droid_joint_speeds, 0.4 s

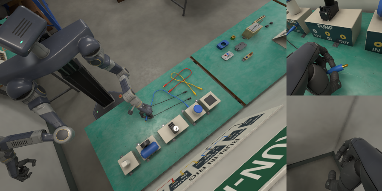R joints -1 74 75 115 -36 -107 -43, 397 -456 230, 26 27 -93, 71 -70 0, 15, tips 17 26 107, 17 68 108, 6 43 75, -10 41 66, -21 39 60. L joints 63 21 -70 106 0 -77 65, 515 254 60, 26 -26 -93, -70 -71 1, 2, tips 17 -34 106, 19 -57 108, 6 -45 63, -10 -42 56, -22 -41 51. Torso joints 578. Base. Camera 727 199 1004, -37 14 -92, 58 81 -11

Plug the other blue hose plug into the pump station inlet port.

[0.00, 0.00, 0.00, 0.00, 0.00, 0.00, 0.00, 0.85, 0.000, 0.000, 0.000, 0.000, 0.000, 0.000, 0.000, 0.000, 0.000, 0.000, 0.000, 0.000, 0.000, 0.000, 0.000, -0.53, 0.29, 0.32, -0.35, -0.35, -0.43, 0.95, 0.99, 0.000, 0.000, 0.000, 0.000, 0.000, 0.000, 0.000, 0.000, 0.000, 0.000, 0.000, 0.000, 0.000, 0.000, 0.000, 0.000, 0.000, 0.000, 0.000]
